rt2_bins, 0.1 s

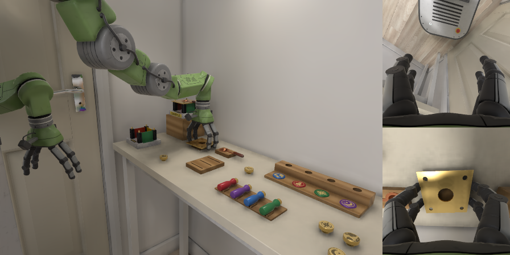R 604 -332 19, 0 0 -100, 47 88 0, 91, tips 18 -55 147, 18 52 147, -18 53 147, -18 -54 147. L 169 19 30, 10 3 -99, -19 98 1, 126, tips 18 74 147, 18 -74 147, -18 -74 147, -18 74 147. Base. Camera -368 -613 370, 91 31 -27, 32 -95 1

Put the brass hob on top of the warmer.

0 128 128 130 128 128 128 101 128 128 128 128 128 128 128 128 128 128 128 128 128 128 128 128 128 128 0 128 128 128 128 128 128 128 128 128 128 128 128 128 128 128
